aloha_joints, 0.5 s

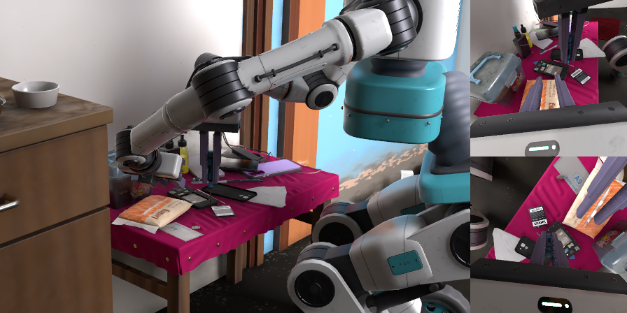R joints 37 -2 -46 81 26 -108 129, 446 -3 72, 0 0 -100, 99 16 0, 13. L joints 68 36 -105 66 -25 47 -105, 509 77 80, -1 -82 -57, -100 1 0, 30. Torso joints 89. Base. Camera -95 1618 706, 27 -91 -32, -96 -29 2
[1.190, 0.636, -1.839, 1.145, -0.431, 0.822, -1.832, 0.23, 0.650, -0.035, -0.805, 1.412, 0.453, -1.888, 2.259, 0.10, 0.089, 0.000, 0.000, 0.000]

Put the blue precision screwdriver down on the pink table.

[1.193, 0.638, -1.840, 1.148, -0.431, 0.822, -1.829, 0.23, 0.758, 0.051, -0.960, 1.432, 0.650, -1.837, 1.584, 0.00, 0.088, 0.000, 0.000, 0.000]
